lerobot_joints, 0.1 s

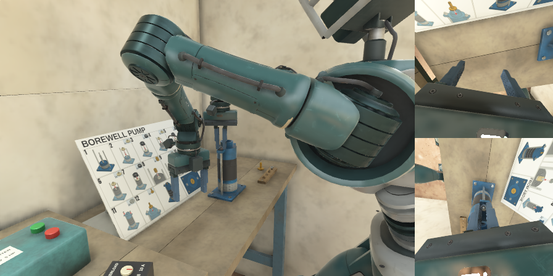R joints 104 31 -97 101 -79 89 137, 443 -99 193, 1 -2 -100, 92 39 0, 12. L joints 116 22 -129 103 -70 59 45, 439 94 100, 1 -1 -100, -39 -92 0, 82. Torso joints 324. Base. Camera 37 639 410, 52 -83 -22, -85 -52 -3
{"right_j1.pos": 104.5, "right_j2.pos": 30.8, "right_j3.pos": -96.9, "right_j4.pos": 101.4, "right_j5.pos": -78.5, "right_j6.pos": 88.8, "right_j7.pos": 136.6, "right_grip.pos": 11, "left_j1.pos": 115.9, "left_j2.pos": 21.6, "left_j3.pos": -128.5, "left_j4.pos": 103.1, "left_j5.pos": -70.2, "left_j6.pos": 58.5, "left_j7.pos": 45.0, "left_grip.pos": 74, "t1.pos": 324.3, "forward.pos": 0.0, "left.pos": 0.0, "turn_left.pos": 0.0}

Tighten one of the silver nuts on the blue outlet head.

{"right_j1.pos": 105.5, "right_j2.pos": 30.6, "right_j3.pos": -98.3, "right_j4.pos": 101.4, "right_j5.pos": -78.2, "right_j6.pos": 88.0, "right_j7.pos": 162.6, "right_grip.pos": 0, "left_j1.pos": 115.9, "left_j2.pos": 21.6, "left_j3.pos": -128.5, "left_j4.pos": 103.1, "left_j5.pos": -70.1, "left_j6.pos": 58.5, "left_j7.pos": 45.0, "left_grip.pos": 74, "t1.pos": 324.1, "forward.pos": -0.2, "left.pos": 0.0, "turn_left.pos": 0.0}
